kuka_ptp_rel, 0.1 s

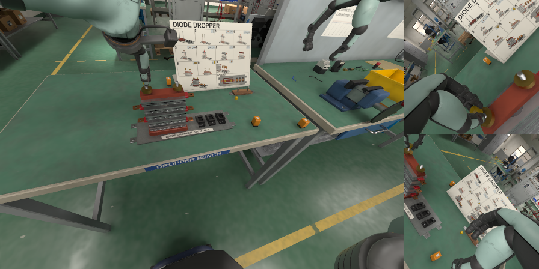R joints 92 104 -27 102 144 -117 59, 466 -370 321, -1 0 -100, 98 20 -1, 43, tips 12 12 105, 20 67 105, 6 67 105. L joints 146 42 -108 87 116 -75 97, 611 0 202, 3 -1 -100, -100 -1 -3, 6, tips 13 -29 104, 20 -46 106, 5 -50 105. Torso joints 120. Base. Camera 235 -29 397, 60 -25 -76, -29 -95 9

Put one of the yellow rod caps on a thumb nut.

R: GRIP(42.8)
L: PTP_REL {A1 -0.04, A2 0.09, A3 -0.07, A4 0.31, A5 -0.22, A6 0.13, A7 0.21}
L: GRIP(0.0)
